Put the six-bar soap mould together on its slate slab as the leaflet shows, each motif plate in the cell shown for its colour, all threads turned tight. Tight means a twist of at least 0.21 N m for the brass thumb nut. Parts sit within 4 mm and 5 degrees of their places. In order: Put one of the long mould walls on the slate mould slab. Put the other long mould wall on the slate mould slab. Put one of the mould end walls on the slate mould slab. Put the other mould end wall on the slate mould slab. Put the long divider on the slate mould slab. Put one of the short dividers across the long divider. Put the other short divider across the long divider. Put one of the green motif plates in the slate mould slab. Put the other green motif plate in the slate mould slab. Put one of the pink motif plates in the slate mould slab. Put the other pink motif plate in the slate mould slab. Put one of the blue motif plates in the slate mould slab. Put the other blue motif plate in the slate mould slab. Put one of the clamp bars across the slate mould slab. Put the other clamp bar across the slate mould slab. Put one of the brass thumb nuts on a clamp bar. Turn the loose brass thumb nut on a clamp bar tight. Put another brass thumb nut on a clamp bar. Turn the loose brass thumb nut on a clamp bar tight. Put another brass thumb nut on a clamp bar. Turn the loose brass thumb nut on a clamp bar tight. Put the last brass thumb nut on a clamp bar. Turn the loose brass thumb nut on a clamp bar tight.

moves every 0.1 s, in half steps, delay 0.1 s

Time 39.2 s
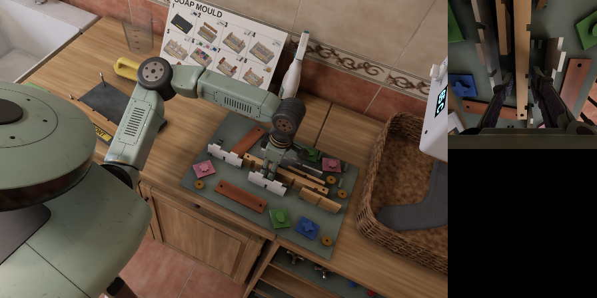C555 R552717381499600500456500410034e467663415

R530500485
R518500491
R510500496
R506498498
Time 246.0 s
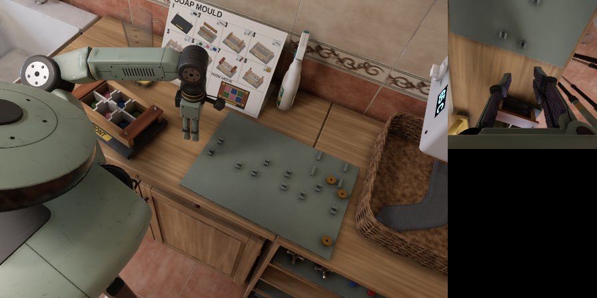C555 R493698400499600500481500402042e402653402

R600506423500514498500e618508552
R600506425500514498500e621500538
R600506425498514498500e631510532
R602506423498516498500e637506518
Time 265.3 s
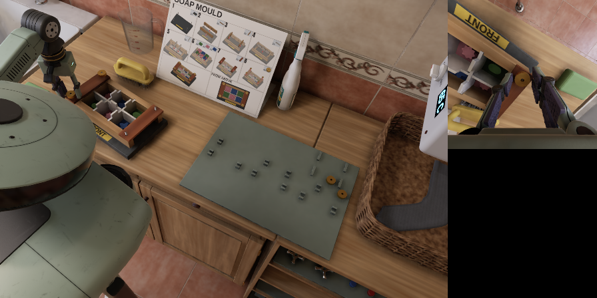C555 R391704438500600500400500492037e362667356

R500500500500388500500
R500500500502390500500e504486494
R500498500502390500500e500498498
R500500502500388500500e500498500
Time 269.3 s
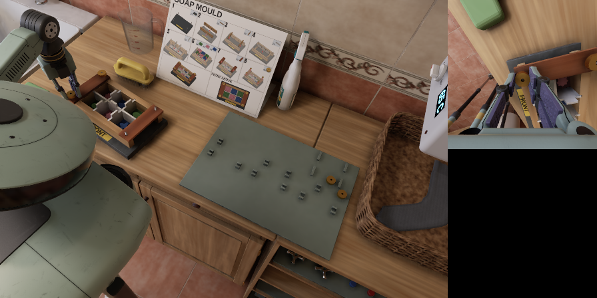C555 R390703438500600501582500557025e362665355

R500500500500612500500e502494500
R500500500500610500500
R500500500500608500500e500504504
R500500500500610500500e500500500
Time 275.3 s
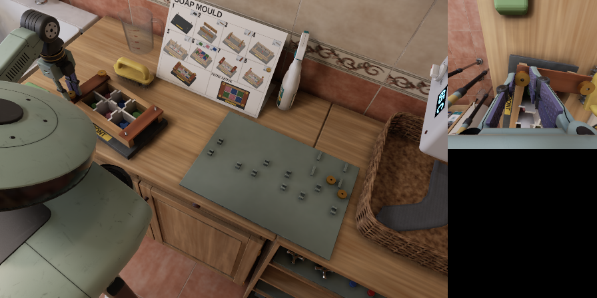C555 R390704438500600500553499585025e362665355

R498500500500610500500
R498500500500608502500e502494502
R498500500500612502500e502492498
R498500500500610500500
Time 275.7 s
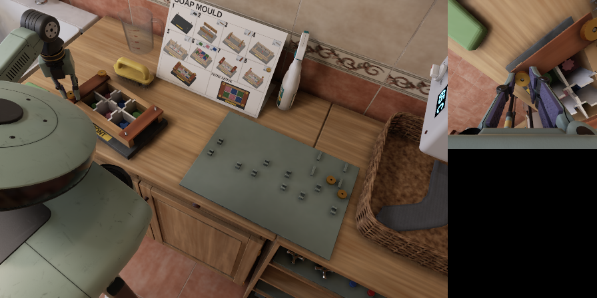C555 R391704438500600500598500519025e362665355

R498500500500610500500e500500502
R498500502500608500500e500498498
R498500502500610500500e502496500
R498500502500612500500e502496500
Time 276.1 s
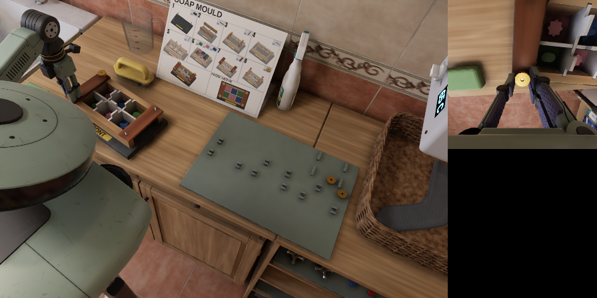C555 R391704438500600500580500440025e362665355

R500500502500610500500e500500500
R500500502500610500500e500496498
R500500502500608500500
R500500502500610500500e500502500
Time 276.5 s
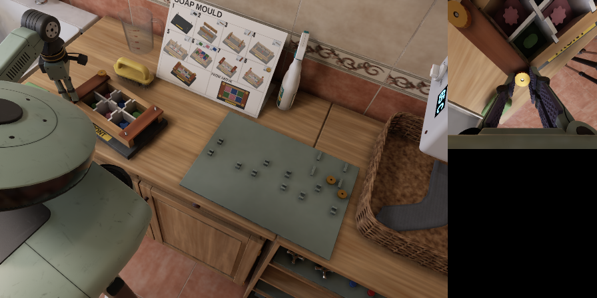C555 R391704438500600500510500401025e362665355

R500500502500608500500e502496498
R500500500500612500500e500500500
R500500500500610500500e500496498
R500500500500612500500
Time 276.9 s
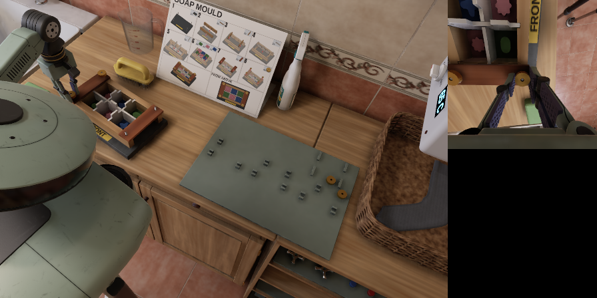C555 R391704438500600500434500425025e362665355

R500500500500608500500e496514502
R500500500500612500500e500498496
R500500500500602500512
R500500500500564500500
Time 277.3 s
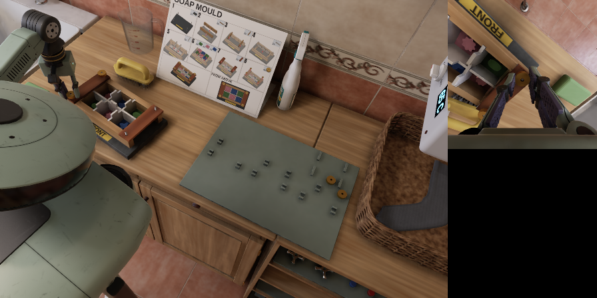C555 R391704438500600500400500497025e362666355

R500500500500512500500e500498498
R500500500500456500500
R500500500500412500500
R500500500500394500500
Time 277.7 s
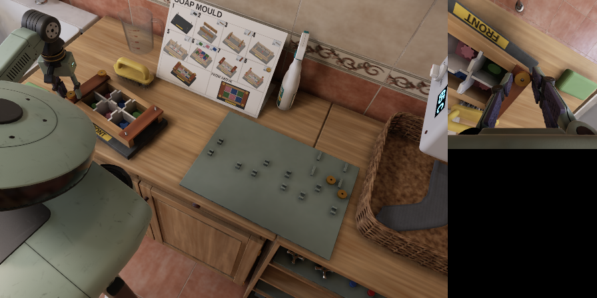C555 R391704438500600500400500491037e362665355

R500500500500390500500
R500500500500392500500e504488496
R500498502500388500500
R500500502502390500500e500502500
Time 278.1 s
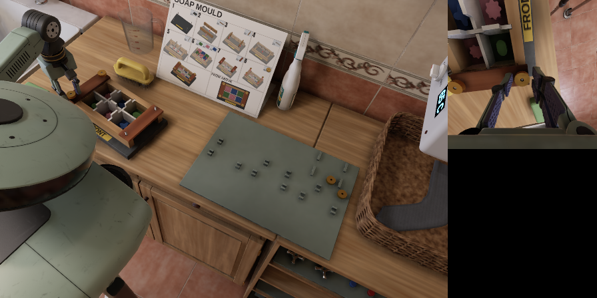C555 R391704438500600499438499421037e363661354

R500500500502390500500e498504500
R500500500500392500500e500500502
R500500500500392500500e500500502
R500500500500392500500e498504500
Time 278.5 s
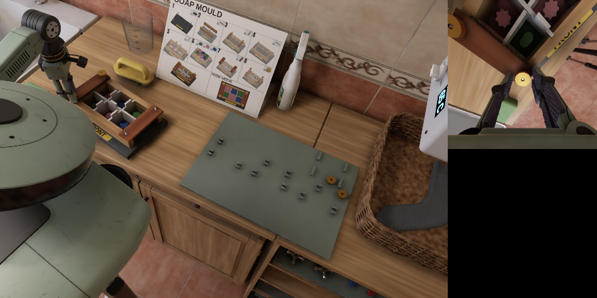C555 R391704438500600500516500401037e364660354

R498500500500390500500e498504500
R498500500500388500500e500500498
R500500500500392500500e500500498
R500500500500390500500e500498496
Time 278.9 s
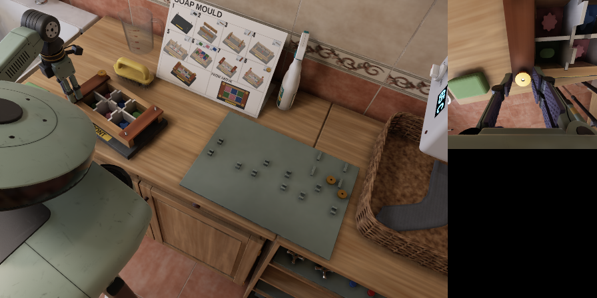C555 R390704438500600500584500445037e363661354

R500500500500392500500e500498496
R500500500500390500500e500500498
R500500500500390500500e500500498
R500500498500392500500e498504498
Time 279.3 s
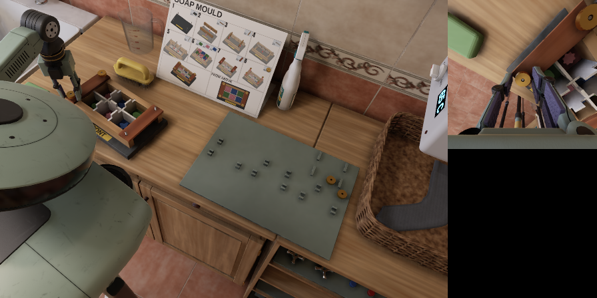C555 R390704438500600500597500524037e363660353

R500500498500392500500e500500498
R500500500500390500500e498504500
R500500500500392500500e498504500
R500500500500390500500e500500500
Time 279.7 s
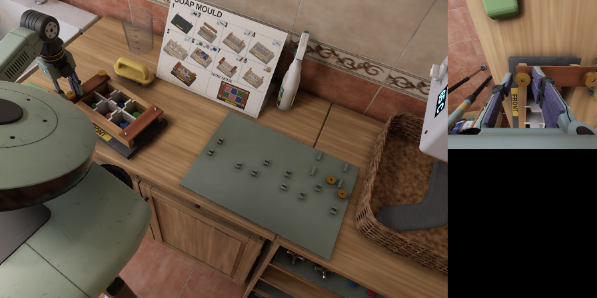C555 R390704438500600500549500587037e363661353

R500500498500390500500e502496498
R502500500500388500500e502496500
R502500500500390500463e500500502
R500500500500392500500e500500502
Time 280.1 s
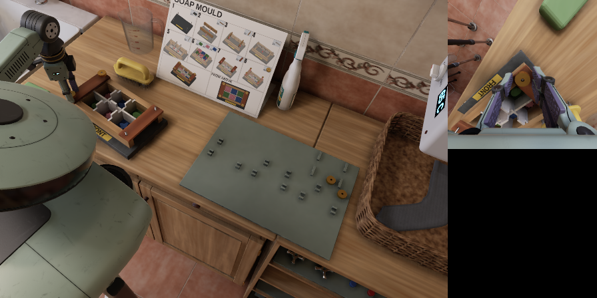C555 R390704438500600500469500595037e363660353

R500500500500400500500e498504502
R500500500500438500500
R500500500500476500500
hold
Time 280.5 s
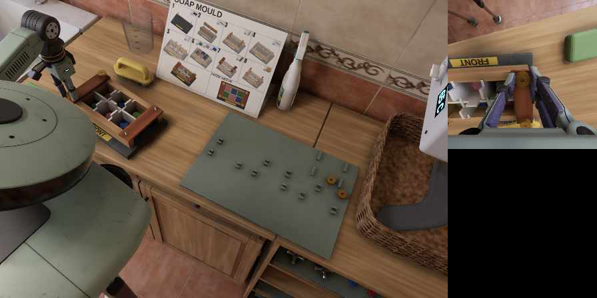C555 R390704437500600500422500562026e363660353

hold
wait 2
R500500500500546500500e494522508
R500502500500592500500
R500502500500610500500
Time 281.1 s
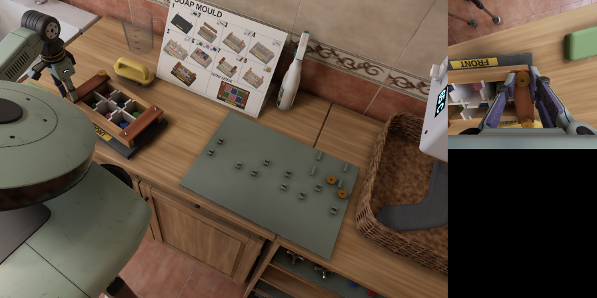C555 R390704437500600500430500572025e363662354

R500502500500612500500e498506502
R500502500500612500500
R500502500500612500500e502492498
R500502500500610500500
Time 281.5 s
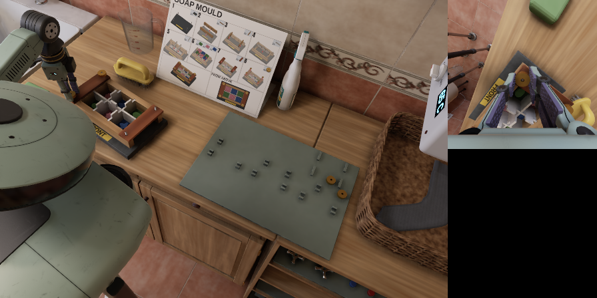C555 R390704438500600501506499600025e362666355

R500502500500610500500e498508502
R500502500500610500500e502496500
R500502500500610500500
R500500500500612500500e502494500
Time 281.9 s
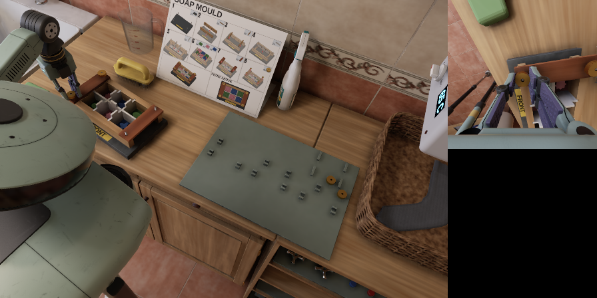C555 R390704438500600500578499563025e362665355

R500500500500610500500
R500500500500610500500e500498498
R500500500500608500500e502494498
R500500500500588500500
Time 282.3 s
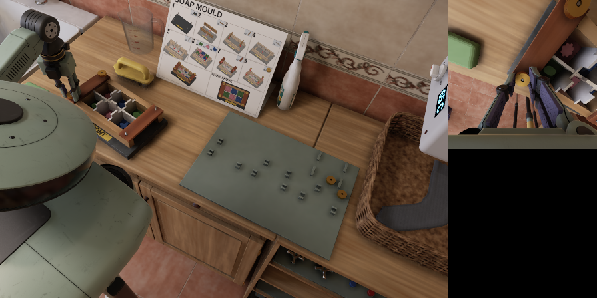C555 R390704438501600500599499485025e362665355

R498500500500568500500
R498500500500558500500e502492498
R498500500500556500500e504482494
R498500500500554500500
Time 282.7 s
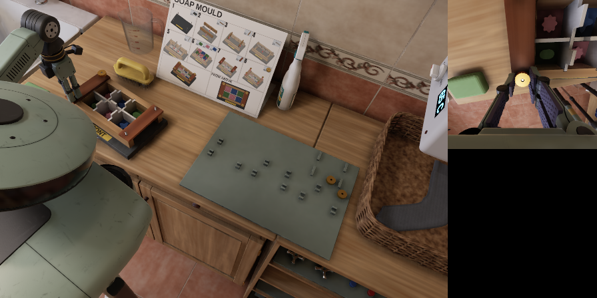C555 R391704438501600500575499434025e362665355

R498500500500554502500
R498500500500556502500
R498500500500556500500e500498498
R498500500500556500500e504484494
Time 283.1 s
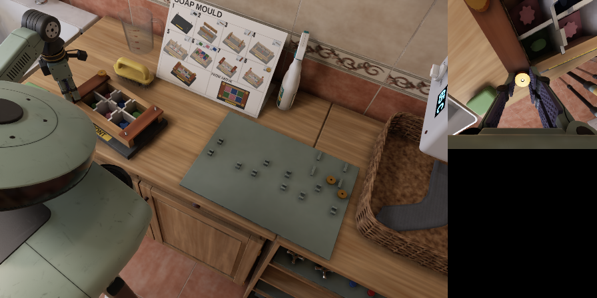C555 R391704438500600500542499409025e362666356

R498500500500554500500
R498500500500554500500
R498500500502554500500
R498500500502542500500e500500500
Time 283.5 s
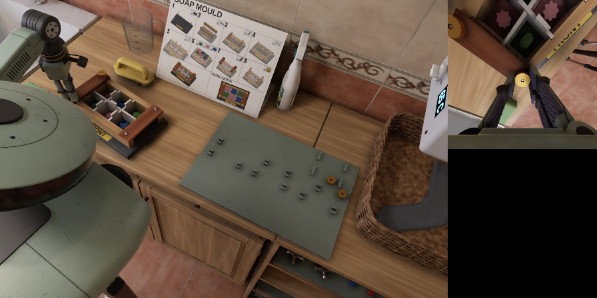C555 R391704438500600499502499400025e362666356

R498500502500528502500
R500500500500488500500e500502502
hold
hold
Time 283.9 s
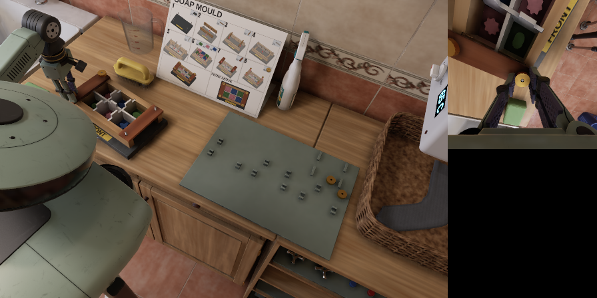C555 R391704438500600500487500401025e362666356

hold
hold
R500500500500498500513
hold
hold
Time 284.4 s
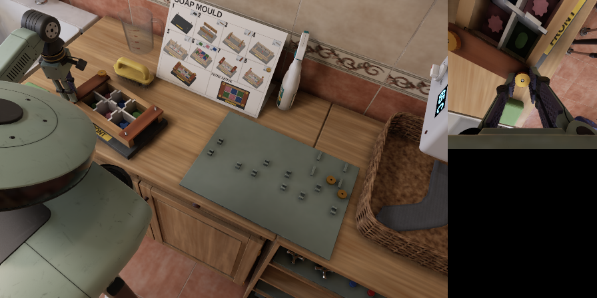C555 R391704438501600500491500400025e362667356

hold
hold
hold
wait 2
R500478500
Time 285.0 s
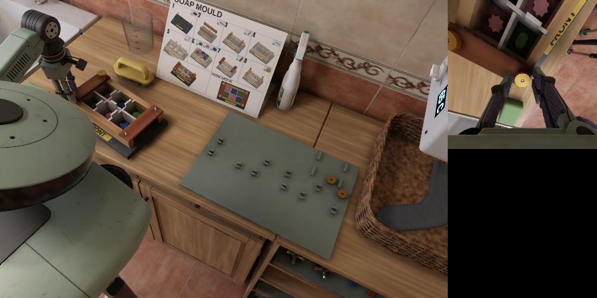C555 R391704438501600500492500400038e362667356

R506460498500500500504
R540458489500504500500
R579472477500506500500
R605484471500508502500
